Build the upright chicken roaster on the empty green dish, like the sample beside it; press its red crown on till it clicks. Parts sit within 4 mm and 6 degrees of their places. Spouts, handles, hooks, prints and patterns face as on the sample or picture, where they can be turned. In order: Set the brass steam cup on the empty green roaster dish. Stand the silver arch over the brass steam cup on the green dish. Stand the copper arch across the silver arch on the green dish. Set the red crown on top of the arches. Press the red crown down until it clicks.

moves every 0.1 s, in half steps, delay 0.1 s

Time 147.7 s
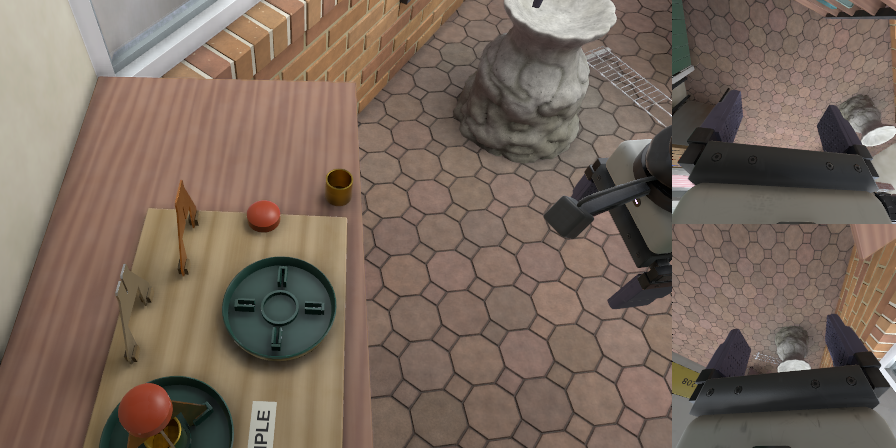C555 R569616438498600497410499545094e583592517 L571612324493600505484494599094e648564287

hold
B504500495
B516500482
B532500466
B546501451
B555503441
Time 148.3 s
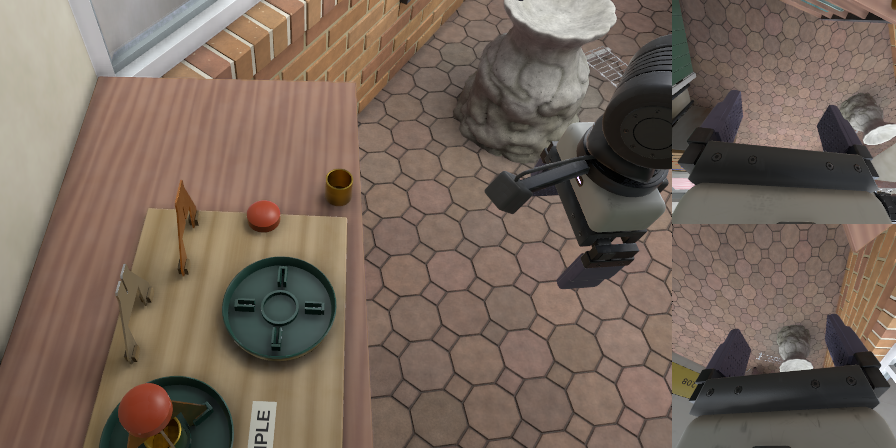C555 R562616446498600497414500550094e581591522 L557613331493600505491494599094e635564289

B558505437
B555508439
B547509447
B536508459
B521506476
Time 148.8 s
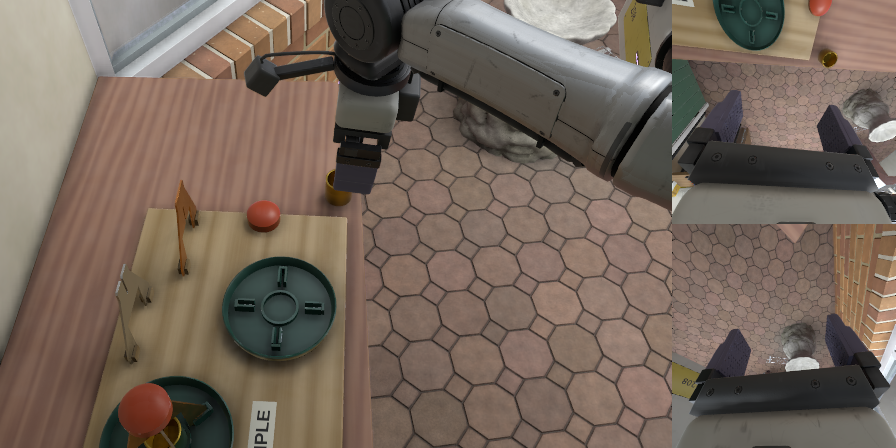C555 R539615469497600498426499568094e575592539 L509612358494600507512494599094e578564300

hold
hold
hold
hold
hold
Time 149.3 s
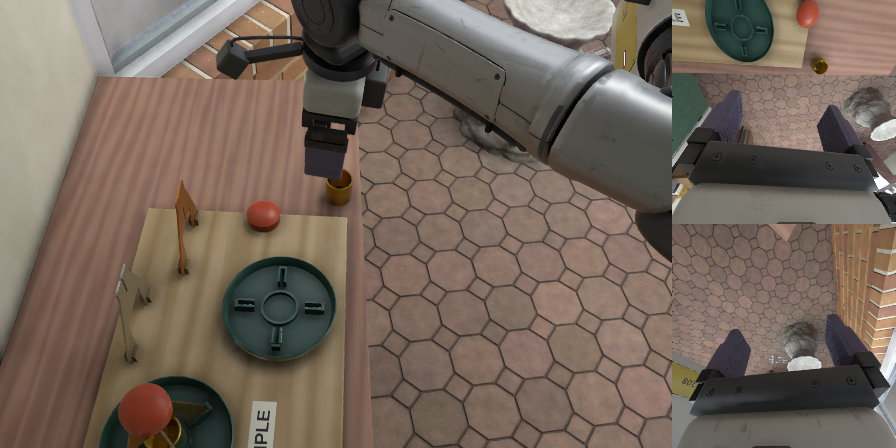C555 R538616471497600498428500570094e575592542 L505613362495600507515494599094e567564303

hold
hold
hold
hold
hold
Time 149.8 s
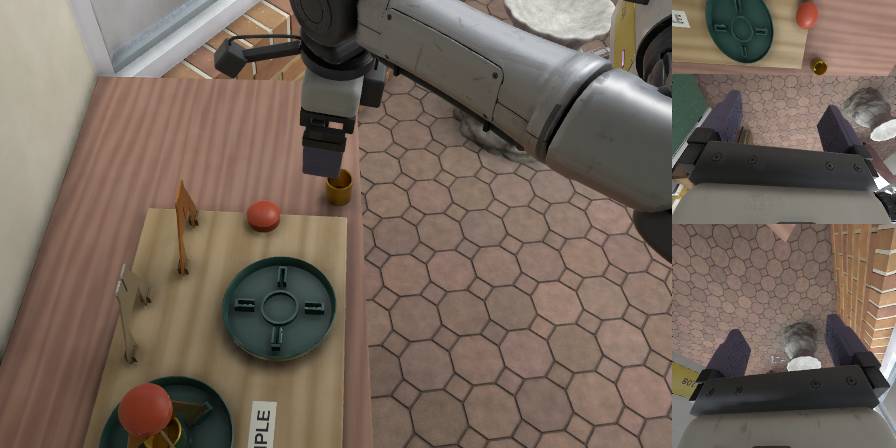C555 R537616471497600498428499570094e575592542 L505612362495600507515494599094e567564303

hold
hold
L501502496
L499502492500498502500
L499504486499496504500e509502494
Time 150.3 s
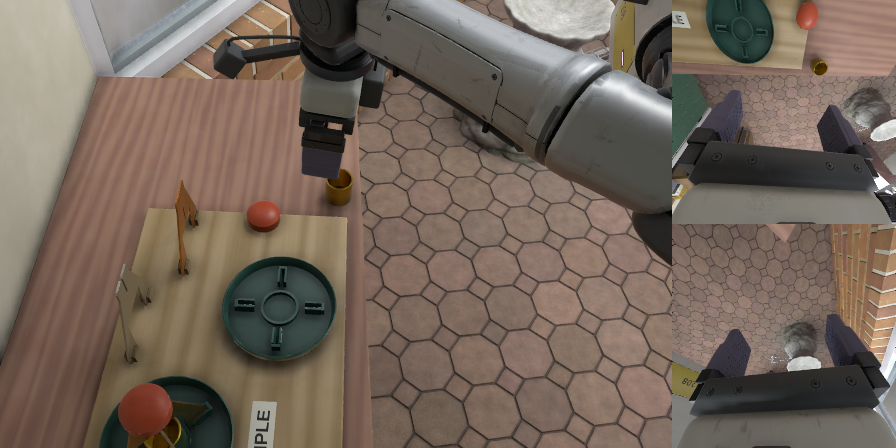C555 R537616471497600498428499570094e575592542 L505613361494600507514494599094e567564303

L499504482499496504500e514500492
L500506478499496504500e516502489
L499508473499494504500e517506487
L498512469499492506500e519508483
L500514465499492506500e522512482
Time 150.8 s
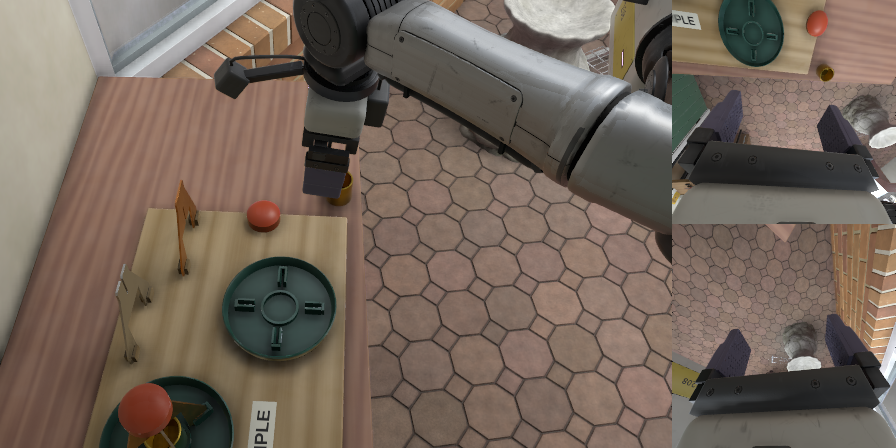C555 R537616471497600498428499570094e575592542 L504614355490599506510495599094e571565300

L501516464499494508500e526512480
L501520462499494508500e526516478
L503522460501492508500e526518478
L503524460501492508500e529522477
L503528462501492508500e526526478
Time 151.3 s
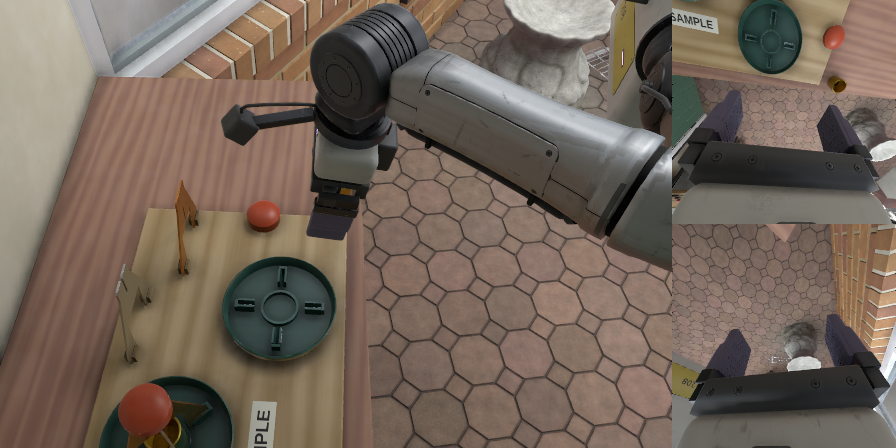C555 R537616471497600498428499570094e575591542 L505619345483598505503496600094e577569295

L504532466501492506500e524528478
L505536471502494509500e526530478
L505538474502496509500e524536478
L504542478502498509500e520540479
L503544484503498507500e515538483
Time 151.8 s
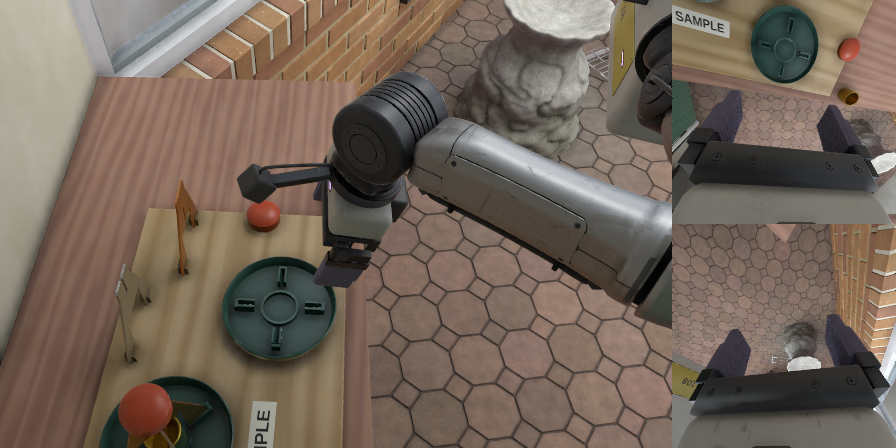C555 R537616471497600498428499570094e575592542 L506629337475597506498494600094e584577289

L503548492504500509500e513544484
L504548501504502509500e511546486
L502548511504504509500e506546487
L501546516504506509500e502546490
L499544526506508509500e497544493
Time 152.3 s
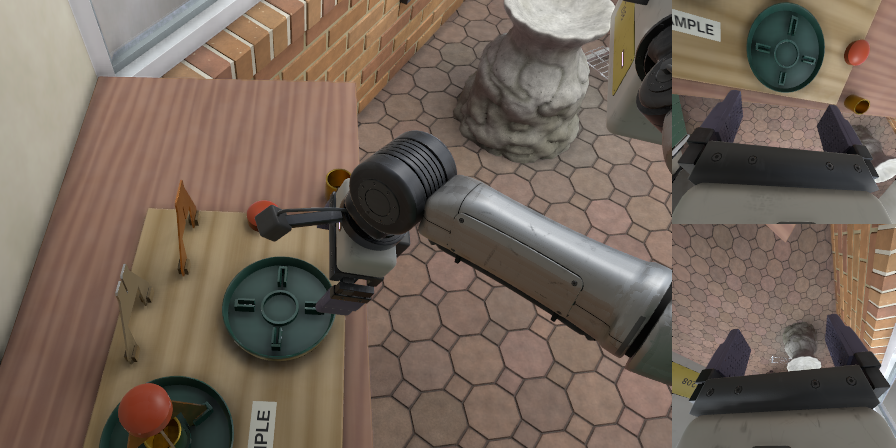C555 R537616471497600498428499570094e575592542 L507641337468594510501490599094e587589285

L498544534506510509500e491546496
L497540540504512509500e486544497
L498536546504514511500e484542499
L498534553506514511500e482538501
L500528557506516511500e477530504
